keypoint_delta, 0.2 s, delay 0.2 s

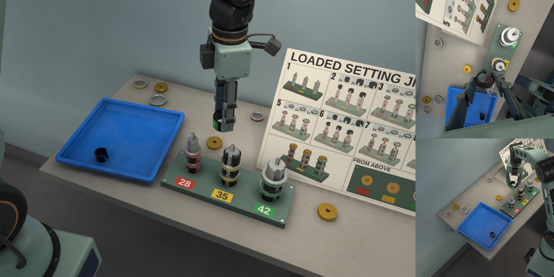R 47 467 556, 1 100 1, 21 1 -98, 47. Base. Camera 653, 2 70 72, 100 -2 0

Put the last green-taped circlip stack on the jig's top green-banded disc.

R569500449518500490481499506
